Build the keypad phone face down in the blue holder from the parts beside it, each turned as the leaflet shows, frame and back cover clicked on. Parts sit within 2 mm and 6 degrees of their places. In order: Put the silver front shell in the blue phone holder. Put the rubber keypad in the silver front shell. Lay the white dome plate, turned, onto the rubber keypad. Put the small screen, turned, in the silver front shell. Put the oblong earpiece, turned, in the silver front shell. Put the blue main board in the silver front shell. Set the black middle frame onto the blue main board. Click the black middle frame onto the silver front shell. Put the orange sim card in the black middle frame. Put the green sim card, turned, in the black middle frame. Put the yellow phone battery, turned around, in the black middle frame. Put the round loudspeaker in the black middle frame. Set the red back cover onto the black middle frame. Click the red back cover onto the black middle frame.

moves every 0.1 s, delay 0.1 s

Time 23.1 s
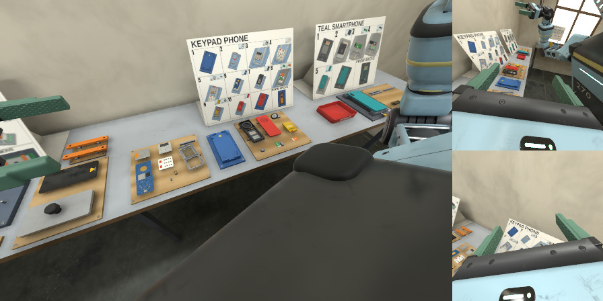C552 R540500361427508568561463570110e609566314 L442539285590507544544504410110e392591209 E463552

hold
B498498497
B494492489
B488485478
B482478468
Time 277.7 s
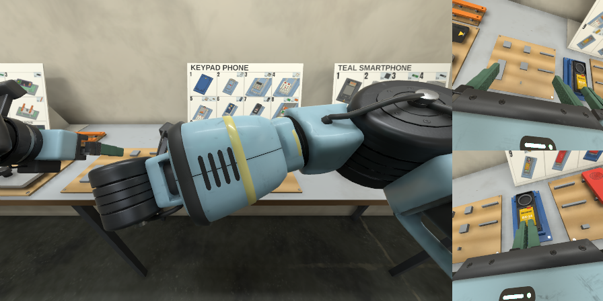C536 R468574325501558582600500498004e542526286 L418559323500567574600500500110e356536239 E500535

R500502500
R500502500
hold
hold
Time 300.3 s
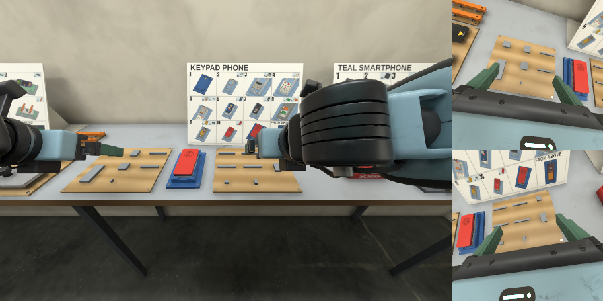C536 R527558323501567575600500499110e603524274 L418558323500567574600500500110e356536239 E500535

R507500498
hold
R500500500
hold
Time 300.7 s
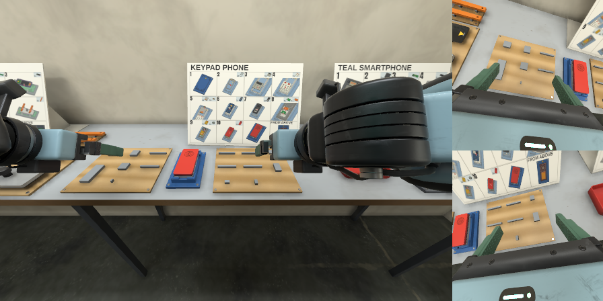C536 R531558322501567574600500498110e607525272 L418558323500567574600500500110e356536239 E500535

hold
hold
hold
hold
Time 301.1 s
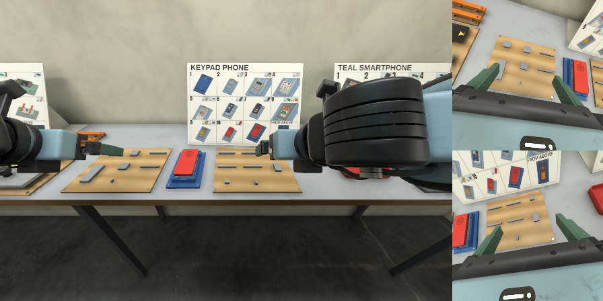C536 R531558322501567574600500498110e607524272 L418558323500567574600500500110e356536239 E500535

hold
hold
hold
hold
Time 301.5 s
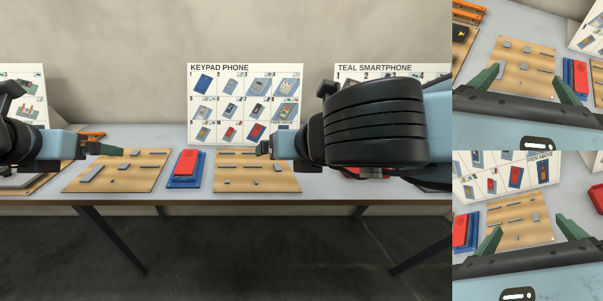C536 R531558322501567574600500498110e607524272 L418558323500567574600500500110e356536239 E500535

done
